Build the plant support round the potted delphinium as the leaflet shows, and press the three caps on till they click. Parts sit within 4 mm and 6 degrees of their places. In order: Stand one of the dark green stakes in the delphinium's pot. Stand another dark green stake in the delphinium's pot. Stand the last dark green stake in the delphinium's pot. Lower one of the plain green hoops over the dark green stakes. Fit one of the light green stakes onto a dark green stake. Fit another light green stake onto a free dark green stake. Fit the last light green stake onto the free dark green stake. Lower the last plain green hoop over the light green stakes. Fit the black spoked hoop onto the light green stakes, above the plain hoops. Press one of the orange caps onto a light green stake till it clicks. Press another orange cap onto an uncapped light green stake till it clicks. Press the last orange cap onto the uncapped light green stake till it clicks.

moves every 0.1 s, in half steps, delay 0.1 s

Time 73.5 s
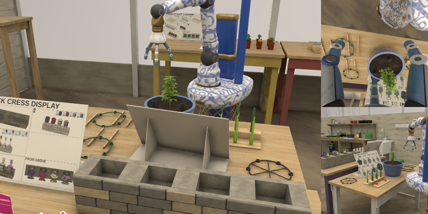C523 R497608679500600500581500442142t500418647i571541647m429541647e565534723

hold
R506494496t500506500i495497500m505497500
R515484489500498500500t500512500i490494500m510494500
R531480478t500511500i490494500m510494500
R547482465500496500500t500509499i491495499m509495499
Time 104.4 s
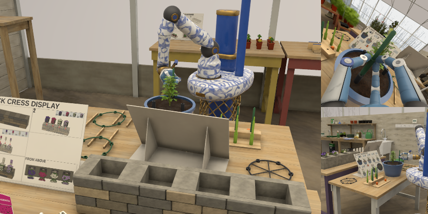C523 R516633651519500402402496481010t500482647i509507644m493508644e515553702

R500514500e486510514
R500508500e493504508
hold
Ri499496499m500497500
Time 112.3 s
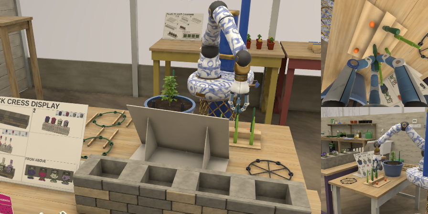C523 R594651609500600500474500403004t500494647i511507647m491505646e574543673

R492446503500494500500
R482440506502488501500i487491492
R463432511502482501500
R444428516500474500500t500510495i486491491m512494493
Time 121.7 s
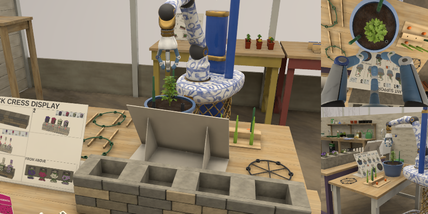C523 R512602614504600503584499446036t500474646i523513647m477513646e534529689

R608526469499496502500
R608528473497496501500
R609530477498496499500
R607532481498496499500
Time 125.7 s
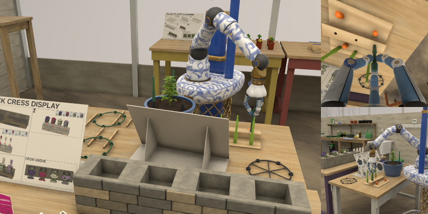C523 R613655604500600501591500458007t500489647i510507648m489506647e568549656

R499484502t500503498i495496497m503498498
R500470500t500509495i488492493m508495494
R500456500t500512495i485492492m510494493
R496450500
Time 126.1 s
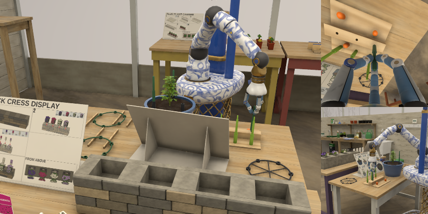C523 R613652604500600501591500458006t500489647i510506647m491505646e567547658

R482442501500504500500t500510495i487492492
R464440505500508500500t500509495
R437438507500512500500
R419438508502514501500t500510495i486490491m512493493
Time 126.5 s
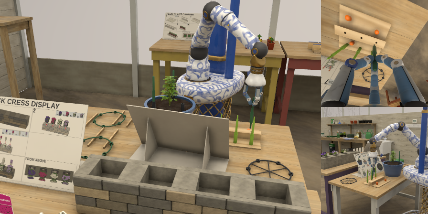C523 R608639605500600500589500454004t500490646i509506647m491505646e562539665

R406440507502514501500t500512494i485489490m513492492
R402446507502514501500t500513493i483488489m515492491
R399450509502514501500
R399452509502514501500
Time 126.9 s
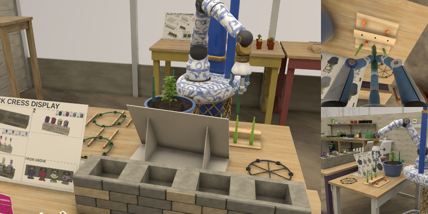C523 R588627607501600500584500445004t500490646i509506647m491505646e554532676

R397452508499514502500
R395454509501514503500
R397456510502514501500
R397458508502514501500
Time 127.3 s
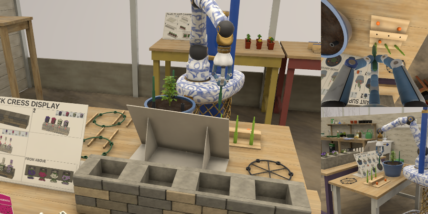C523 R566617609500600500577500437004t500490646i509506647m491505646e549528686

R396460507501514503500
R396462507500514500500
R397468510500514500500
R401474509501514503500t500511494i485490490m512493493
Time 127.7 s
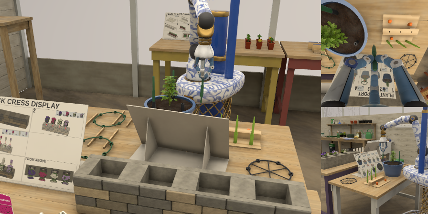C523 R544609611501600500571499429004t500490646i509506647m491505646e546526691

R415488506501512503500t500509495i488491492m509495495
R434502503500510500500t500511495i486490491m511494494
R458516502500506500500t500509495i488491492m510495494
R480522502
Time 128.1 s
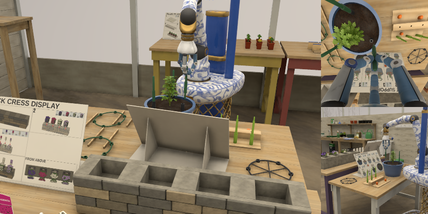C523 R528607612501600500564499424004t500490647i509506647m491505646e542527691

R495518502
hold
hold
hold
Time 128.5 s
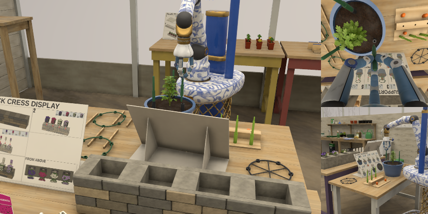C523 R527610612500600500564500423004t500490646i509506647m491505646e542527690

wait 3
R501502503503500499500
R503506508504500495500
R504510512504500495500
R504514512503500497500
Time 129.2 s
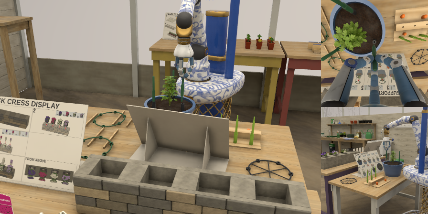C523 R527611613502600502564500424004t500490646i509506647m491505646e541527690

R501512507
R500508500501500498500
R498506499
R499508497
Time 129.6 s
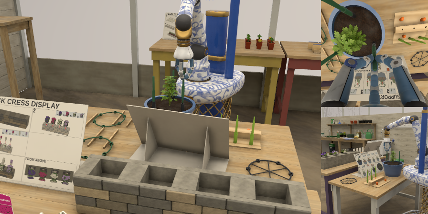C523 R528613615503600503564500424004t500490646i509506647m491505646e541527690

R500508500e490502498
R500508500m509495495
hold
R500502500
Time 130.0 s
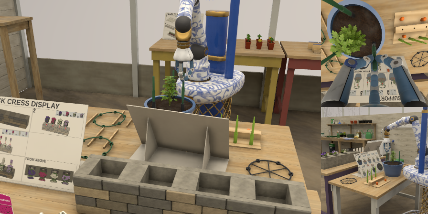C523 R527615615504600503564500424004t500490646i509506647m491505646e539528689

hold
hold
R500510500
R500520500
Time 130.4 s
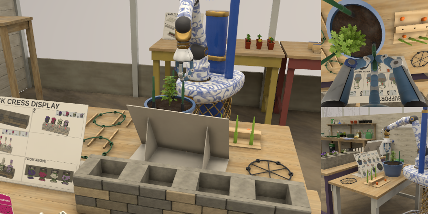C523 R528616614504600503564500424004t500490646i509506647m491505646e539528689

R500526500
R500526500
R500520500
R500514500
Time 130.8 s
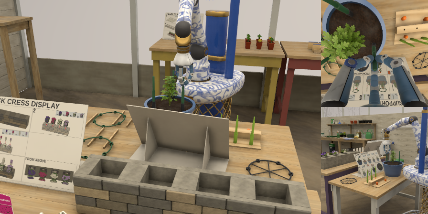C523 R528621614504600503564500424004t500490646i509506647m491505646e538528688

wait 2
Rt501511495i486490491m511494494
Rt501510495i488491492m509495495
Rt500507496i491493494m507496496
Rt500502499i497498498m502499499
R500498500t500499500i501500500m499500500
Rt500499500i501501500m499501500
R500494500t500498500i501501500m498501500
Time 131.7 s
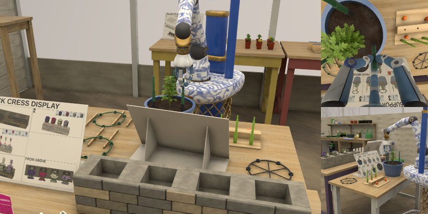C523 R528622614504600503564500424008t500488647i511506647m489506646e538529688

R500482500t500498500i502501500m498501500
R500466500t500495500i506503500m495503500
R501450503t500490500i510505499m491506500
R499438502t500485499i513507499m486508500
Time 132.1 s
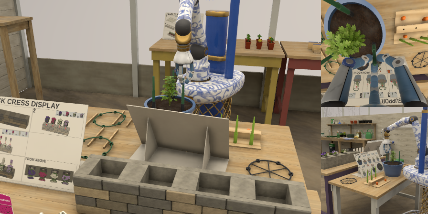C523 R528617615504600503564500424015t500485647i514508647m487507646e539528689

R488432497500506500500t500482500i515509500m484510501
R475434492500512500500t500482500i516509500m483510500
R451450487502520501500t500482500i517510500m483510500
R431470483502526501500t500482500i517510500m483510500
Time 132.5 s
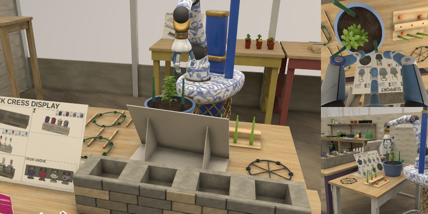C523 R522602613504600503558500419061t500461647i533519647m467519647e539527690

R410492483502532501500t500482500i517510500m483510500
R398510486502536501500t500482500i517509500m483510500
R392524495502536501500t500482500i516509500m483510500
R394532500501536503500t500482500i516509500m484509500
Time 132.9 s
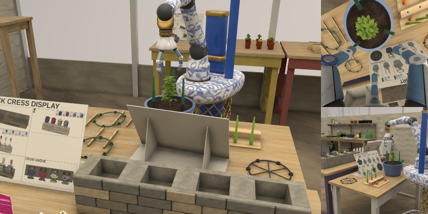C523 R502603611504600504536502407107t500438647i553530647m446531647e531532684

R397538508501534503500t500483500i516510499m484509499
R401544516501534503500t500486500i513508499m488507499
R402550523501534503500t500492500
R405550526501532503500t500496500i504502500
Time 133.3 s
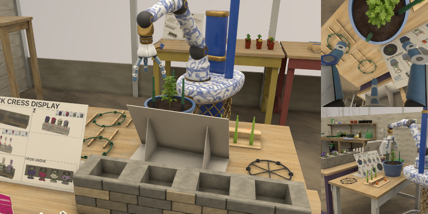C523 R481612614504600504512503401142t500419647i570541646m430541646e521539680

R409552532501532503500
R413556538501532503500
R417558544501530503500
R419558549501530503500
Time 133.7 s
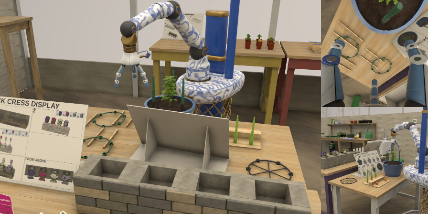C523 R462624622504600504489505401142t500418647i571541647m429541646e513545680

R422560553500530504500
R429562557501530503500
R434564562501528503500
R437564563501528503500
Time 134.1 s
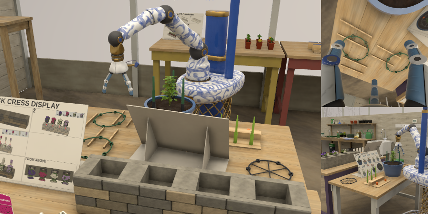C523 R449635633504600504470506405142t500418647i571541647m429541646e507549681

R443566565501528503500
R447570567501526503500
R453574567501526503500
R458578565501524503500
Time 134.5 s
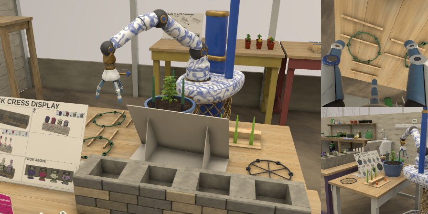C523 R436652648504600505450506414142t500418647i571541647m429541646e497556685

R465584559501522503500
R472588553499520502500
R481584540
R489574526500504500500
